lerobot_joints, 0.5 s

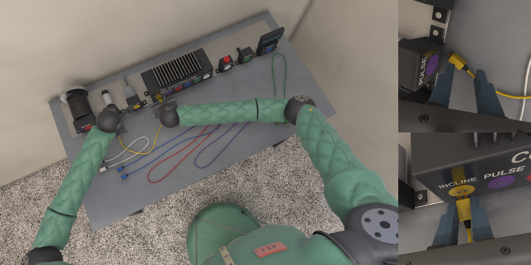R joints 46 26 -77 96 8 -72 -103, 805 1 41, 69 -1 -72, -2 -100 0, 17. L joints 40 40 -58 100 -138 80 -39, 778 211 66, 28 -2 -96, -96 -3 -28, 28. Torso joints 863. Base. Camera 316 57 1141, 24 -13 -96, -45 -89 1
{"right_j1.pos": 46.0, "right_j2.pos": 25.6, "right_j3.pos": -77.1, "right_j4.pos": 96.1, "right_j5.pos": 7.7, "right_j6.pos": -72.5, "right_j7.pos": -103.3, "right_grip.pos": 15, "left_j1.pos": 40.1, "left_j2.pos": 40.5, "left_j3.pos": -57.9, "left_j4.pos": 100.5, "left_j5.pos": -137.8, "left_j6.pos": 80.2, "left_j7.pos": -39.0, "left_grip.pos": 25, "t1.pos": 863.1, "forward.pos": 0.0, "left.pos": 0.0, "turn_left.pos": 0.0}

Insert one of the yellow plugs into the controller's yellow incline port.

{"right_j1.pos": 46.9, "right_j2.pos": 25.3, "right_j3.pos": -76.4, "right_j4.pos": 95.6, "right_j5.pos": 12.9, "right_j6.pos": -73.7, "right_j7.pos": -105.6, "right_grip.pos": 0, "left_j1.pos": 40.1, "left_j2.pos": 40.5, "left_j3.pos": -57.9, "left_j4.pos": 100.4, "left_j5.pos": -137.7, "left_j6.pos": 80.2, "left_j7.pos": -39.1, "left_grip.pos": 25, "t1.pos": 863.1, "forward.pos": -0.3, "left.pos": 0.0, "turn_left.pos": 0.0}
